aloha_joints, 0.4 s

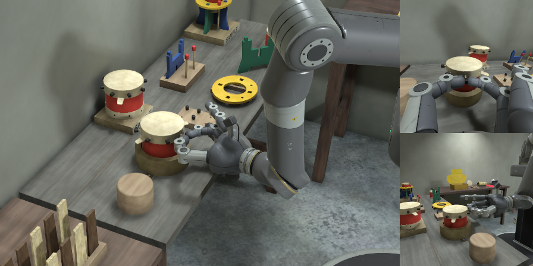R joints -42 69 -13 125 83 -99 137, 617 59 97, 94 -32 -9, -32 -95 0, 3, tips 0 -15 156, 30 105 172, 0 12 159, -30 103 174. Torso joints 685. Camera 208 1260 1021, 24 -78 -58, -95 -32 3
[-0.726, 1.197, -0.225, 2.174, 1.443, -1.727, 2.399, 0.02, 0.000, -0.015, 0.156, 0.030, 0.105, 0.172, 0.000, 0.012, 0.159, -0.030, 0.103, 0.174, 0.685]

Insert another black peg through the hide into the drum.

[-0.735, 1.198, -0.223, 2.183, 1.455, -1.733, 2.407, 0.00, 0.000, -0.004, 0.151, 0.030, 0.105, 0.172, 0.000, -0.008, 0.148, -0.030, 0.108, 0.170, 0.685]
